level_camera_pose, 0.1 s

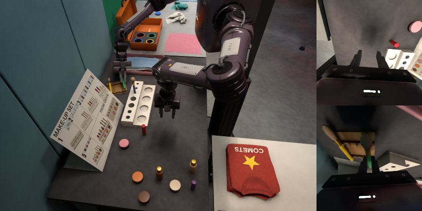R -247 912 1040, 1 81 -59, 95 17 25, 12. L 19 801 662, 0 100 0, -99 0 12, 44. Base. Camera 963, -2 74 67, 100 3 0
R438728510501581441595517525012 L505700415500600500401500512044 B500500500

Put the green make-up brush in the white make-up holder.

R439724509499582443594521528009
